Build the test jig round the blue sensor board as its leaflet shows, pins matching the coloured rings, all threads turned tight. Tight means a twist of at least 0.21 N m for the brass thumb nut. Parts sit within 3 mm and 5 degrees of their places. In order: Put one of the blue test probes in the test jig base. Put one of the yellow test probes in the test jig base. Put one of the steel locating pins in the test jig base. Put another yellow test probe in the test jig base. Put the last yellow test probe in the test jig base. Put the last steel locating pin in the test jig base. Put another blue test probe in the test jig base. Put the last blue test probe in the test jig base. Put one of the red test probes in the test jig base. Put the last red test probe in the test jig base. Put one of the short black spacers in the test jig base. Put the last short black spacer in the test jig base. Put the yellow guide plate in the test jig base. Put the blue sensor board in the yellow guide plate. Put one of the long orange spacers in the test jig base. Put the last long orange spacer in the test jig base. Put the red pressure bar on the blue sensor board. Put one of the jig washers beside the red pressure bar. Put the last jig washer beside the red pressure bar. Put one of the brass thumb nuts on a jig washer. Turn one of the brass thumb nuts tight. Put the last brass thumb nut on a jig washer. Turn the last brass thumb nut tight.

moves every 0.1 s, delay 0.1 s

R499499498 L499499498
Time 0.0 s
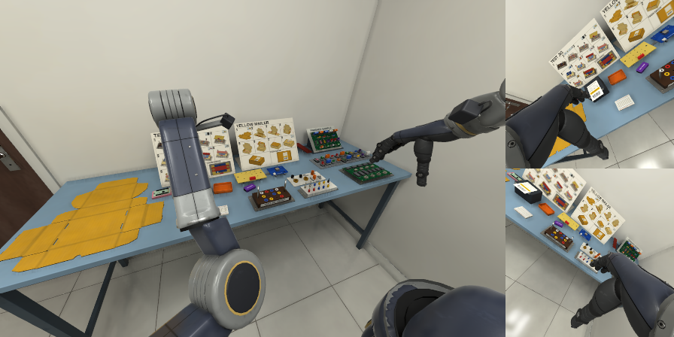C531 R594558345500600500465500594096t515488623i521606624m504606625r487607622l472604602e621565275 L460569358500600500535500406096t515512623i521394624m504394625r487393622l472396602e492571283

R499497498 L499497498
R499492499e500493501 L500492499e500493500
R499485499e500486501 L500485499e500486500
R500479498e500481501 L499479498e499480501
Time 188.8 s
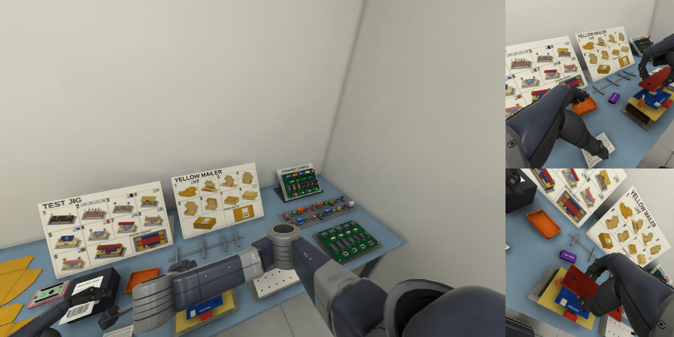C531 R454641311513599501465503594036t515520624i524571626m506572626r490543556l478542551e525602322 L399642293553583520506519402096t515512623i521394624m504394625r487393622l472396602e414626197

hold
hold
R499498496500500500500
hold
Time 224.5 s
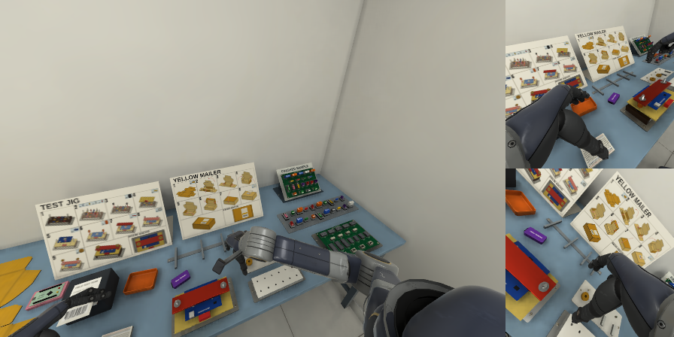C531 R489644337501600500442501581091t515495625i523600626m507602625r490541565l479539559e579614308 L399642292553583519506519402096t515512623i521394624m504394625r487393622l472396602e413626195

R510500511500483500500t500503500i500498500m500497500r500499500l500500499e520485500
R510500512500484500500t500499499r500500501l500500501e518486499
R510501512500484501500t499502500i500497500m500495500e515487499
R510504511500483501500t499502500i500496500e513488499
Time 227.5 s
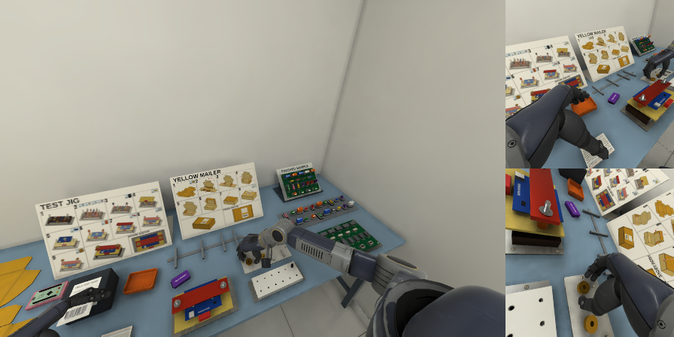C531 R499671351500600500405500532035t515521625i523572626m506572625r490541566l478539560e590611303 L399642292553583519506519402096t515512623i521394624m504394625r487393622l472396602e413626195

Rt500505500i500494500m500494500
R500500499t500504500i500494500m500494500
Rt500505500i500496500m500495500
Rt500500499i500500499m500494500
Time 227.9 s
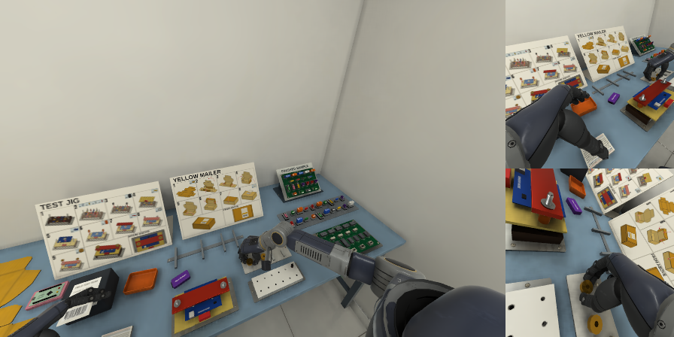C531 R499674351500600500405500532023t515527625i524565626m506565626r490541566l478539560e589612303 L399642292553583519506519402096t515512623i521394624m504394625r487393622l472396602e413626195

R501500499t500504499i500496499m500498499
Rt501510497i499493498m500496498r500500498l501500499
Rt501515496i499492498m500496497r500500497l501500497
Rt501514497
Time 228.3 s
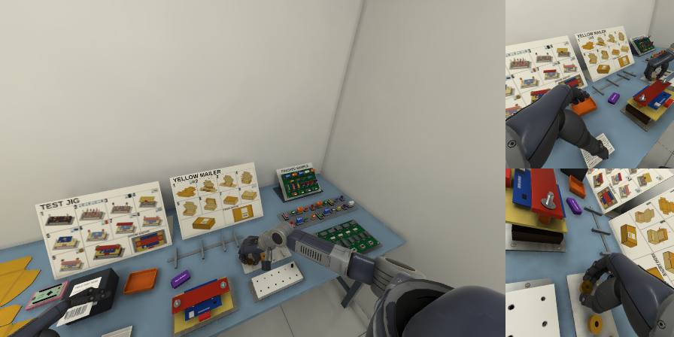C531 R499674351500600500405500532021t515527625i524563626m506563625r490541566l479539560e589612303 L399642292553583519506519402096t515512623i521394624m504394625r487393622l472396602e413626195

R500495499r500500497l501500497
R500486499r500500497
R499476499l500500498
R497468497t502514496m499495498r500500497l500500498e504486509
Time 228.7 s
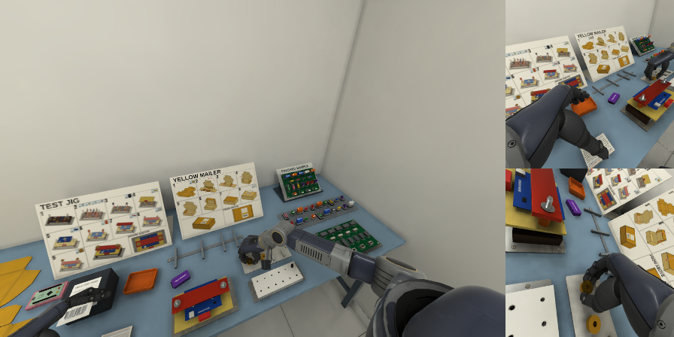C531 R499671350500600500405500532020t514528625i524563626m507563625r490540562l479539556e590611303 L399642292553583519506519402096t515512623i521394624m504394625r487393622l472396602e413626195

R492463492499500500500i499492498l500500498e502484512
R485462487t502515496m500494498r500501497l500501498e498487514
R481468484500497500500t502516496i498490497l500501498e494489515
R480477484500491500500m500493498r500501498l500501498
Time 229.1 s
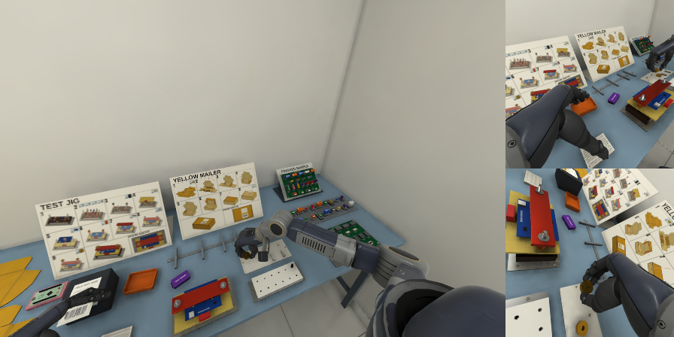C531 R495656347500600500405500532019t515529624i524563626m506563625r490541559l479540553e590605307 L399642292553583519506519402096t515512623i521394624m504394625r487393622l472396602e413626195

R480484484500486500500
R479488483500484500500t502516495r499501499l500501499
R477491481500483500500
R474493479500482500500
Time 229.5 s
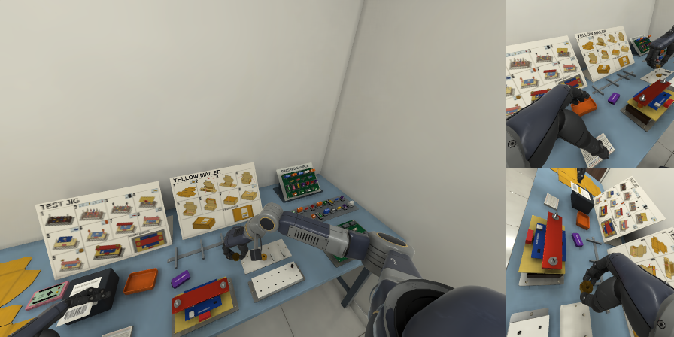C531 R486648340500600500401500514019t515529624i524563626m506562625r490542557l478541551e585601314 L399642292553583519506519402096t515512623i521394624m504394625r487393622l472396602e413626195

R472495477499482501500e475495517
R470497475499483501500r500501499e472495516
R469498475500483500500
R470499475500483500500
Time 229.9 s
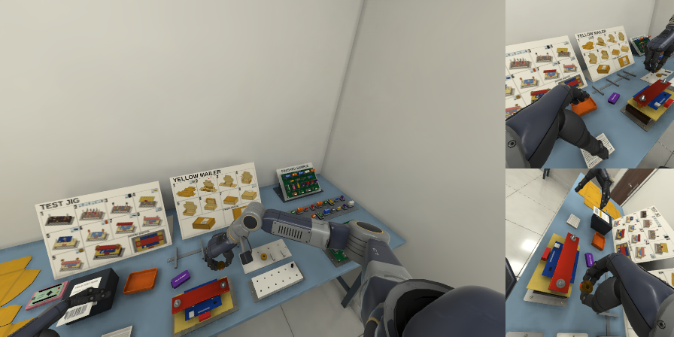C531 R473646330500600499401500487019t515529624i524563626m506563625r490542556l478542551e574599321 L399642292553583519506519402096t515512623i521394624m504394625r487393622l472396602e413626195

R471500477500483501500
R473500478500483501500
R476500480500483500500e468496508
R479499482500483500500e468494507
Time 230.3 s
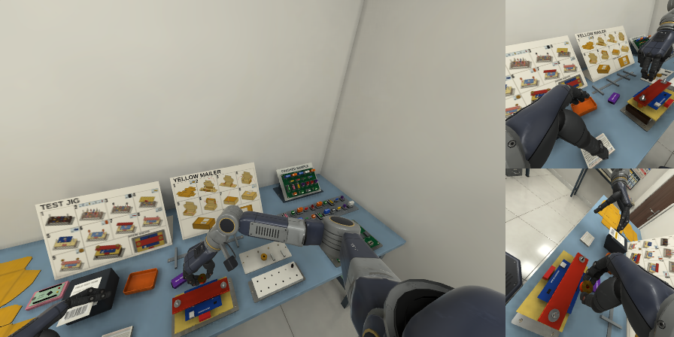C531 R460646320500600499408500461019t515529624i524563626m506563625r490543556l478542551e560599326 L399642292553583519506519402096t515512623i521394624m504394625r487393622l472396602e413626195

R479500483500485501500e470497503
R479501482500489501500
R481502483500494500500
R484503486
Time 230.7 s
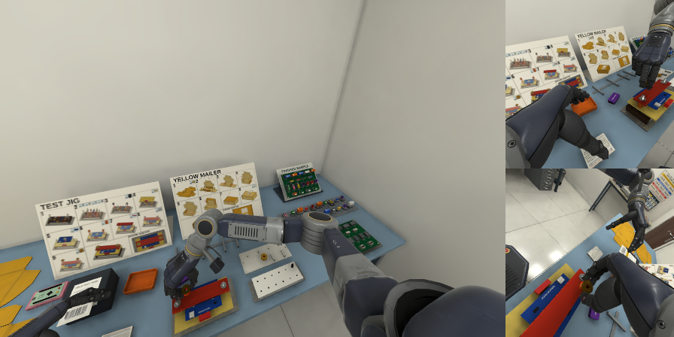C531 R450647312500600499419500441019t515529624i524563626m506563625r490543556l478542551e546598328 L399642292553583519506519402096t515512623i521394624m504394625r487393622l472396602e413626195

R490503491
R497501496
hold
hold
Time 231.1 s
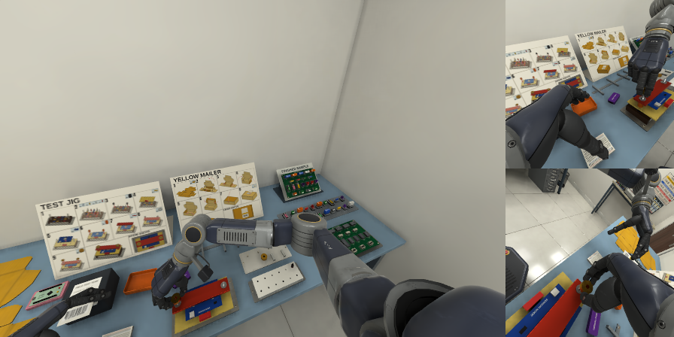C531 R445648308501600499420500440019t515529624i524563626m506563625r490543556l478542551e541598327 L399642292553583519506519402096t515512623i521394624m504394625r487393622l472396602e414626195

hold
R500502498
R499505498500500501500
R500506499
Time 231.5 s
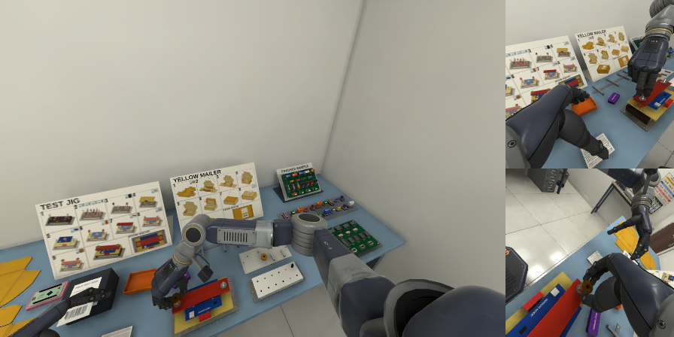C531 R445648308500600499420500440019t515529624i524563626m506563625r490543556l478542551e541598327 L399642292553583519506519402096t515512623i521394624m504394625r487393622l472396602e413626195

R501504499
R501502499
hold
hold
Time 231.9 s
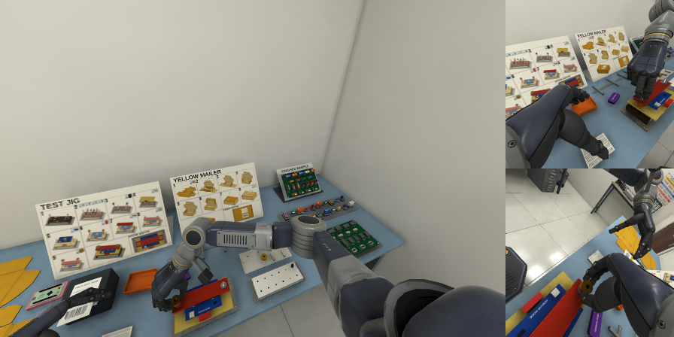C531 R444651308500600499420499440019t515529624i524563626m506562625r490543556l478542551e541600326 L399642292553583519506519402096t515512623i521394624m504394625r487393622l472396602e413626195

hold
R502501500
R502503500
R501504499
R501504499
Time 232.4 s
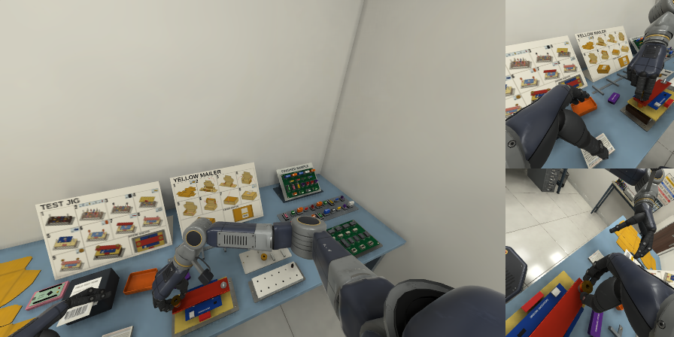C531 R444651308500600499420499440019t515529624i524563626m506562625r490543556l478542551e541600326 L399642292553583519506519402096t515512623i521394624m504394625r487393622l472396602e413626195

hold
hold
R501501500500519499500
R501501499500538499500e520516493
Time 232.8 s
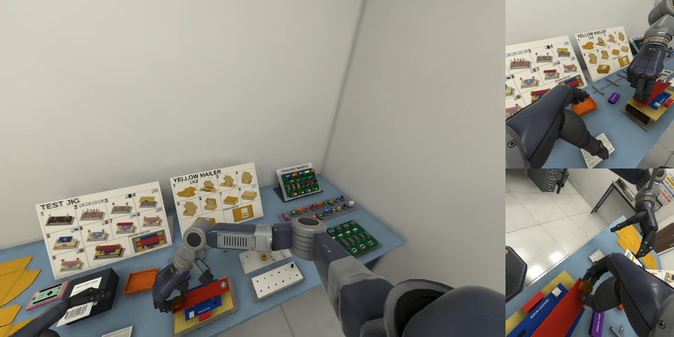C531 R444652308500600499420499440019t515528624i523563626m506562625r490543556l478542551e541601326 L399642292553583519506519402096t515512623i521394624m504394625r487393622l472396602e413626195

R502501499500544500500e518529484
R501500499500545500500
R501500499500546500500
R501501499500547500500
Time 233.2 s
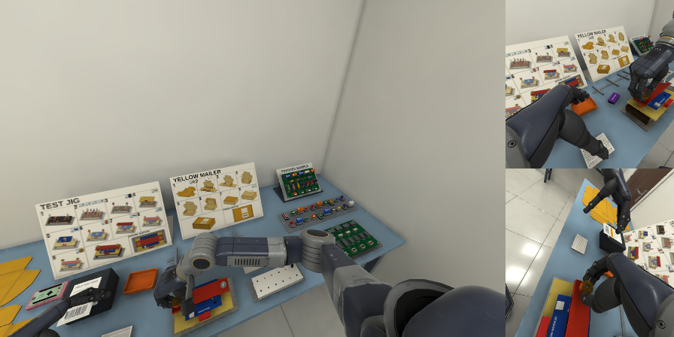C531 R444652308500600499400500497019t514528624i523563626m506562625r490543556l478542551e547609321 L399642292553583519506519402096t515512623i521394624m504394625r487393622l472396602e413626195

R501500499500548500500
R501500499500550499500t504517495
R501500499500551499500e462511483
R501500499501551500500
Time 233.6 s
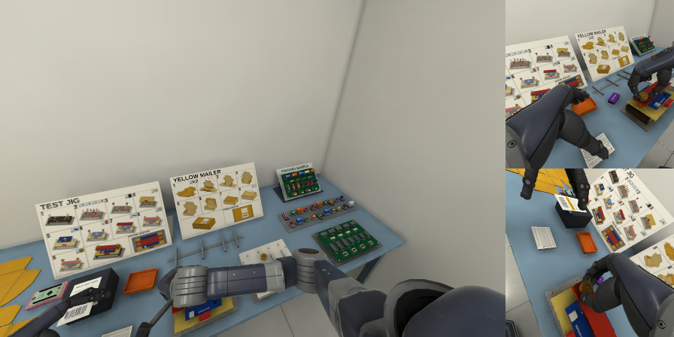C531 R444652308500600498423501564019t514528624i523563626m506562625r490543556l478542551e539619313 L399642292553583519506519402096t515512623i521394624m504394625r487393622l472396602e413626195

R500500499501551499500e454496486
R500500499500551499500
R500500499500541500500e463493486
R501500499501521500500
